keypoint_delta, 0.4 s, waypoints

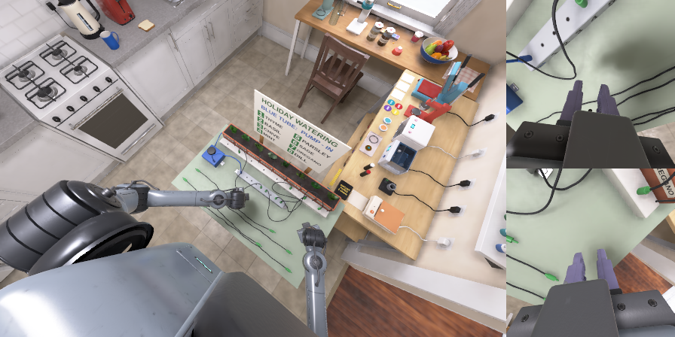R 263 881 -27, 18 98 11, 93 -21 29, 21. L -62 910 146, 4 97 23, 10 22 -97, 25. Base. Camera 1891, 0 95 32, 100 0 0

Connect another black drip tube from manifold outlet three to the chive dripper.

R447541452537488417534488444 L445530477410486511438487509 B500500500
